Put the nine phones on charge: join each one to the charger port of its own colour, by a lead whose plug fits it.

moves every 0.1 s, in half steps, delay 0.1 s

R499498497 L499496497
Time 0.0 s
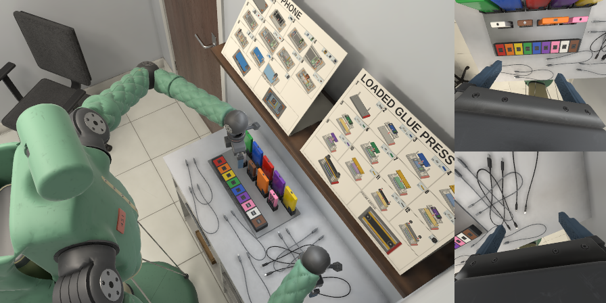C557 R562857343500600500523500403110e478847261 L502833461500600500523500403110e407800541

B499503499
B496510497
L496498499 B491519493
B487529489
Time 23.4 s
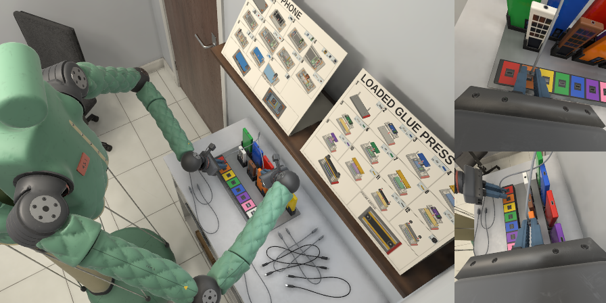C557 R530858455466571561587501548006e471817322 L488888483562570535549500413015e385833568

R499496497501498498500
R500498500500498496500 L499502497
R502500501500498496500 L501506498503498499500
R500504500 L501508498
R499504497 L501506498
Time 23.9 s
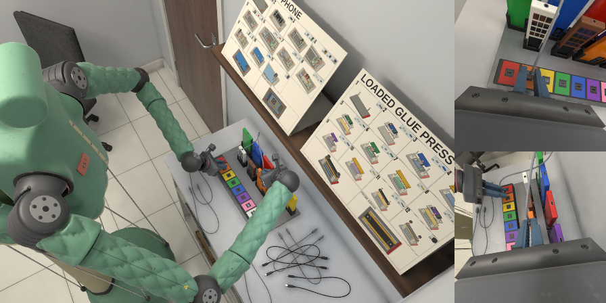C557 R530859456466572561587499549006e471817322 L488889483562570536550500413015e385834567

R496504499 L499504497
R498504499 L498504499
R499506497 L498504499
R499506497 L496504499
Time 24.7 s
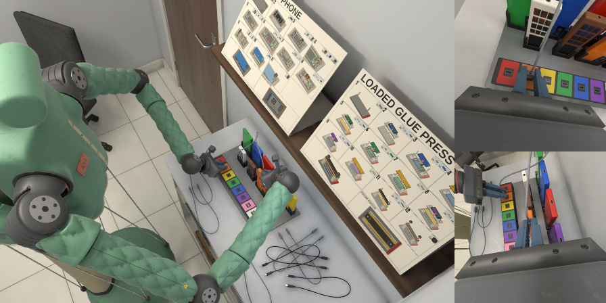C557 R530861456466572561587498550006e470818323 L489891483562569536550500414015e385835566

R498510499496500499500 L499512497
R496516500e508496514 L500520500
R496522500494500498500 L502526501499500504500
R496528500493500497500 L504530501496502505500
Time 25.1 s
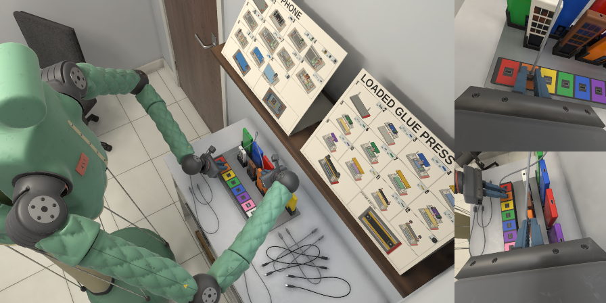C557 R530861456467572561587498550006e471817323 L489892483562569537550500414015e384835566

R497526503
L504522501498500506500
hold
L504520501
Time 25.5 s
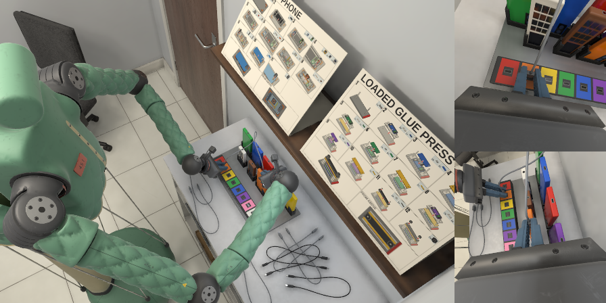C557 R530862456467573560587499550006e471817324 L489892483562570536550500414015e384835565

R496510499500500500500 L500512500499500502500
R497500497502500501500 L498502499500500500500
R497498497 L496500499
hold
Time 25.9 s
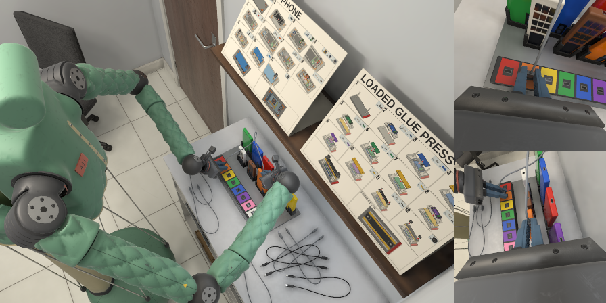C557 R531862456466572561587499550006e471818324 L489892483562570536550500414015e384836565

hold
R495498496501500498517 L498498499500500500510
L498498499500500500508
hold
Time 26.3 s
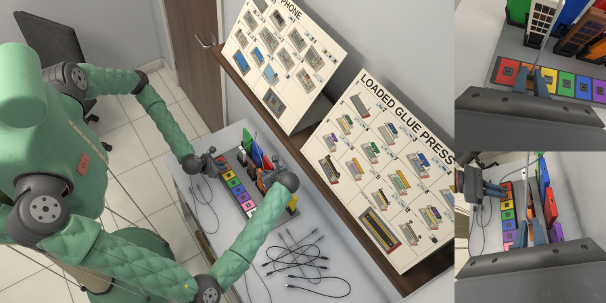C557 R531862456466572561587498550022e471818323 L489892483562570536550500414021e384836566

L497498497
R499496497 Le511498498
R502490494 L492492493
R507482488 L486482491
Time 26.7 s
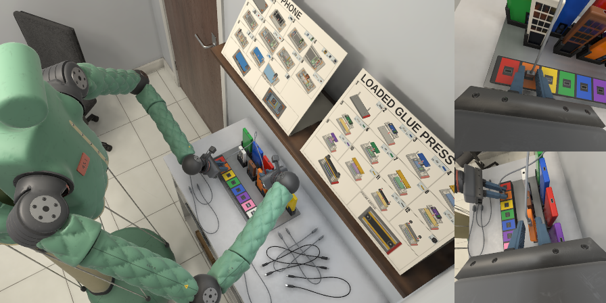C557 R531862456466572561587498550023e471818323 L488892483562570536550500414023e384835566

R512466475500498500500 L474468484
R516454463 L465456480
R524436454500500500500 L451442471502500501500e503500499
R524426447499506502500 L444434466503504508500e509498499
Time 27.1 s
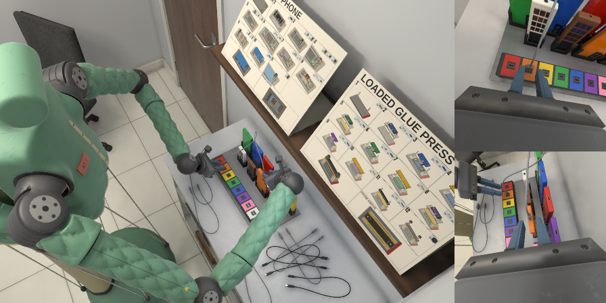C557 R534855451466572560586498551023e472815320 L483886480562570536550500414023e383835566

R511410444494522504500 L441428463509518527500e529488502
R489400451490540505500 L443430463516534549500e554480504
R461402468489554506500 L453434465520546561500e574474498
R437412487488564508500 L460440464521552564500e583474489
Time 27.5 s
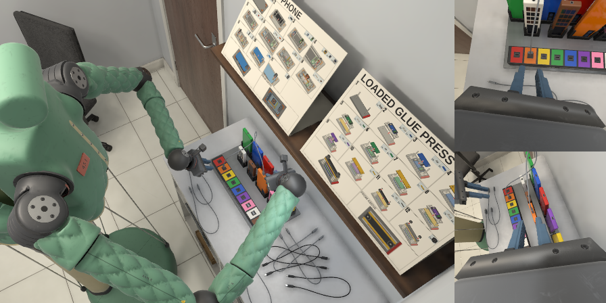C557 R535837441476575562594502533023e472808308 L472872472550580533534516407023e388833567

R421420500489570511500 L469442464521554564500e591476479
R419428505492568510500 L472446466520554561500e592480473
R431442506495554509500 L478456473517546551500e583480474
R444454507497540507500 L485468477513536539500e585460485
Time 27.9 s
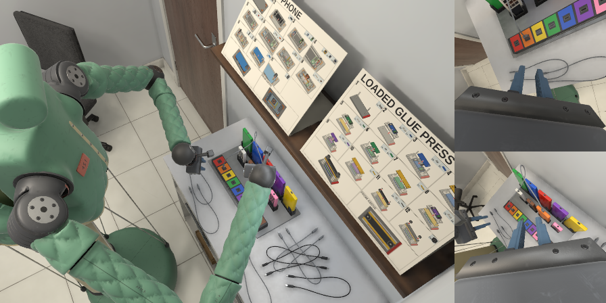C557 R520821440502578562599509486023e468803294 L465861466525592530487534407023e404828565

R451460505500534506500 L488474481511530532500e598432497
R454462504499532504500 L490476481509530531500e604418497
R448458502499532504500 L487474478512534537500e611410489
R444450502501530503500 L484474475512536541500e611410478
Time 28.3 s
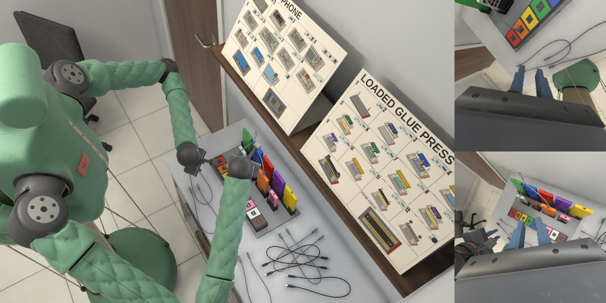C557 R510813441514579559592512462023e468802292 L463856462510594534458535416023e422816564

R446450501501528503500 L485478473513538544500e607414466
R453456499499520502500 L480494469516544553500e609418450
R467466498499512502500 L477518470518546560500e613414434
R482480497 L477560481517540558500e607412427
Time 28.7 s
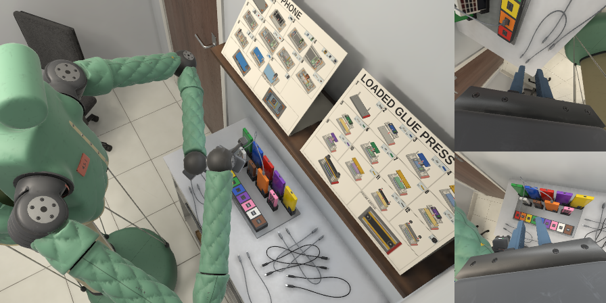C557 R500803441523580556583514446023e469801293 L459855456487588546422519441023e450795554

R492494499 L482598495513528545500e591420430
L486622510507518533500e576432429
R496498500 L491618518504510519500e551464440
L494604521503506510500e521502461
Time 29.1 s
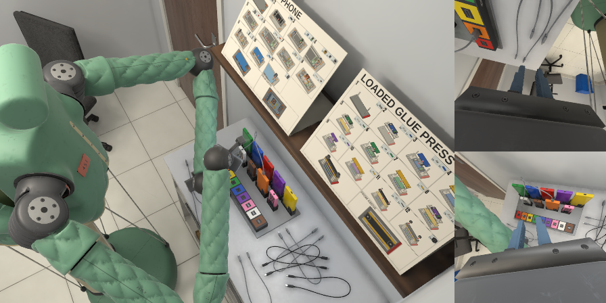C557 R499803441523580556583514445023e469801294 L457875456474580554411503454023e463783544

L494576517e500526483
L494548511
L498522506498500499500
hold
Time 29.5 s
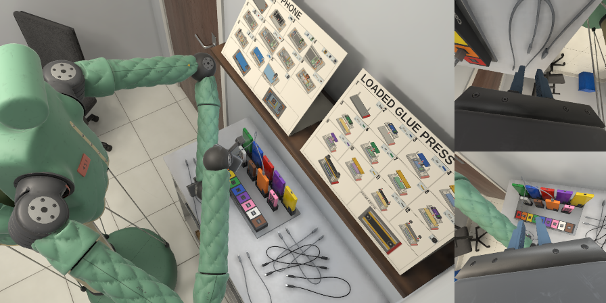C557 R499803441523580556583514446023e469801294 L456889459473579555411501455023e465785539

hold
hold
L498498499
hold
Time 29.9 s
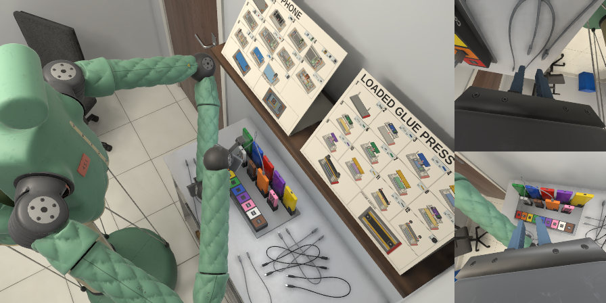C557 R499803441523580556583514446023e469801294 L456889459473579555411500455023e465785539

hold
R497498503 L497498501
R496498505
hold
L497498501
hold
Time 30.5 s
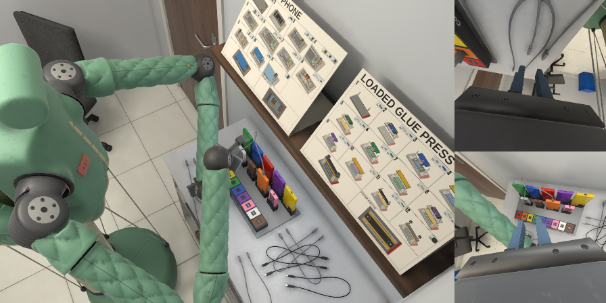C557 R499803441523580556583514446023e469801294 L456889459473579555411500455023e465786539

hold
L499508502500502500500
L503524503500506500500
L505538504500508500500
L503542508500508500500
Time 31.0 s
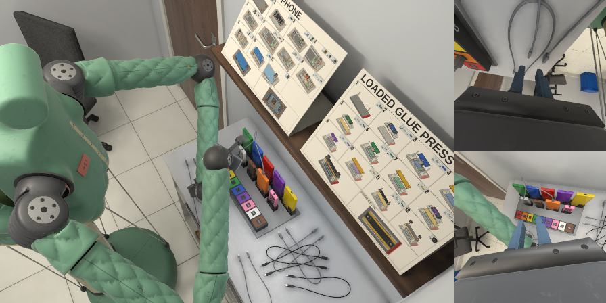C557 R499803441523580556583514446023e469801294 L457893460474579556409500458023e465787538

L500540511500506500500
L497538514500504500500
L495534513
L495528513
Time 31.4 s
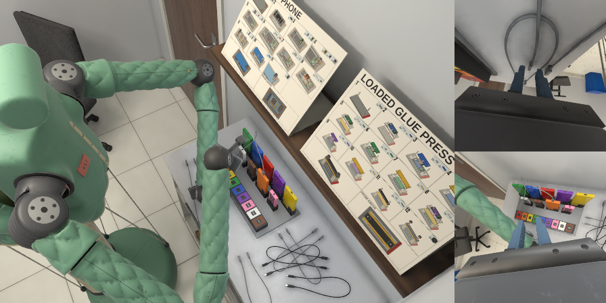C557 R499803441523580556583514446023e469801294 L457902462476578557408500461023e464791536

L494518511
hold
hold
hold
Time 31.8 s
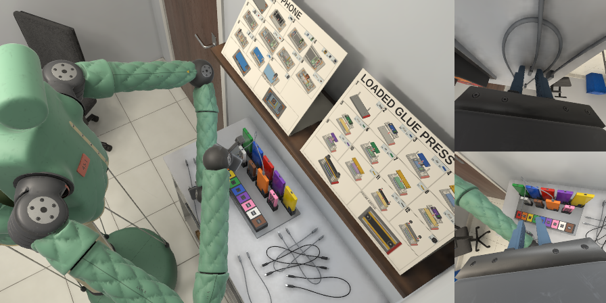C557 R499803441523580556583514446023e469801294 L457904463476579557408500461023e463792537

R499498502500500500519 L496504505498500499477
hold
hold
hold
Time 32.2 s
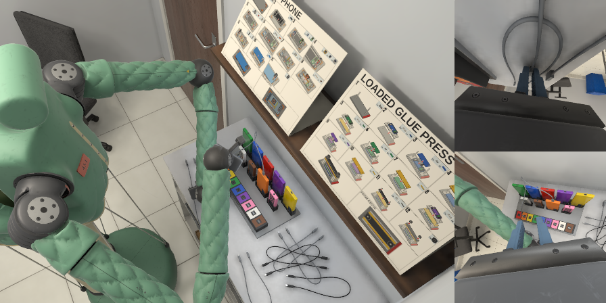C557 R499803441523580556583514446037e469801294 L457904463476579557408500461006e463792537

hold
R495498502 L497502503
L497500501502500501500
R481504506497502501500 L497498501
R459514508494502504500
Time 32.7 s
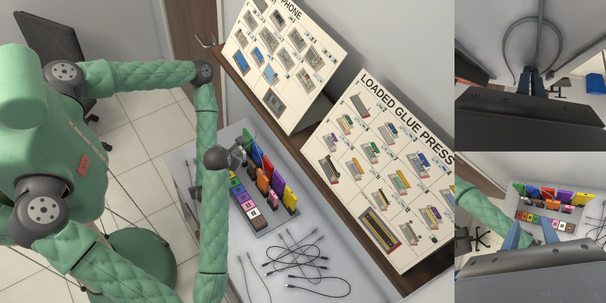C557 R499803441523580556583514446042e469801294 L457904463476579557408500461006e463792537

R427530511490504509500
R400544515484508513500
R387556517480512518500
R378564518477514521500
